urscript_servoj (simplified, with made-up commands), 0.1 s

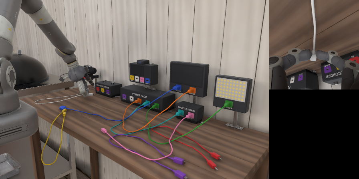R joints -53 34 -22 106 -23 38 -15, 583 265 40, 33 -16 -93, 62 78 8, 9, tips 0 -18 157, 30 126 155, 0 14 160, -30 126 156. Torso joints 718. Base. Camera -116 -783 392, 70 67 -25, 69 -72 0
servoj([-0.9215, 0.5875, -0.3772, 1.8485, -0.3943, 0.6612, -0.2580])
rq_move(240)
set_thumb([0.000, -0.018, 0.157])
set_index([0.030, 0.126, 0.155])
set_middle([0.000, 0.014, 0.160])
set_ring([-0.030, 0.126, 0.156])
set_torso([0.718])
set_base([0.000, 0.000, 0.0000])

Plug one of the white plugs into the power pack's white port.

servoj([-0.9208, 0.5532, -0.3824, 1.8670, -0.4046, 0.6744, -0.2701])
rq_move(255)
set_thumb([0.000, -0.007, 0.151])
set_middle([0.000, -0.004, 0.149])
set_ring([-0.030, 0.126, 0.155])
set_base([0.000, 0.000, -0.0001])
